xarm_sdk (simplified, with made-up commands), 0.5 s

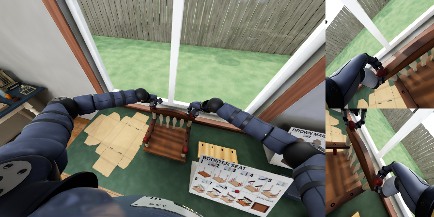R 606 -60 294, 0 0 -100, 81 59 0, 23, tips 14 29 124, 23 66 125, 6 67 125, -10 41 57, -21 40 52. L 612 212 293, 0 1 -100, -100 10 0, 21, tips 16 -30 124, 24 -66 125, 5 -65 125, -9 -40 58, -21 -40 52. Base. Head 14 49. Camera 126 19 877, 63 16 -76, 25 -97 0
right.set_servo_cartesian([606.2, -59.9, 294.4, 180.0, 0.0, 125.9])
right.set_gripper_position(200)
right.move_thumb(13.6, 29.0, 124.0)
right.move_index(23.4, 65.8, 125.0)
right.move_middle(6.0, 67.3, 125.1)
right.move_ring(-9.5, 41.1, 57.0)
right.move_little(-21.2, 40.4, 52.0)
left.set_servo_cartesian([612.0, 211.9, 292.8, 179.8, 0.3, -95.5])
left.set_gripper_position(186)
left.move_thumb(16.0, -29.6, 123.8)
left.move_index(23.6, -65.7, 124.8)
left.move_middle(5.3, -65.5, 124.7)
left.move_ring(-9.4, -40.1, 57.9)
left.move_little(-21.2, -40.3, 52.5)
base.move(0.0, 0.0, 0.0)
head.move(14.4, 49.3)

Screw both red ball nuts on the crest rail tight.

right.set_servo_cartesian([607.4, -60.5, 295.1, 179.8, 0.1, 90.6])
right.set_gripper_position(56)
right.move_thumb(19.3, 48.7, 118.2)
right.move_index(22.5, 58.9, 123.0)
right.move_middle(5.8, 57.3, 121.6)
right.move_ring(-10.2, 43.2, 55.6)
right.move_little(-21.2, 41.4, 51.3)
left.set_servo_cartesian([612.7, 211.5, 294.1, 179.9, 0.2, -129.8])
left.set_gripper_position(60)
left.move_thumb(13.7, -39.0, 121.3)
left.move_index(22.5, -60.7, 124.1)
left.move_middle(6.1, -60.8, 123.1)
left.move_ring(-10.1, -42.5, 56.0)
left.move_little(-21.0, -40.9, 51.8)
head.move(14.5, 49.3)
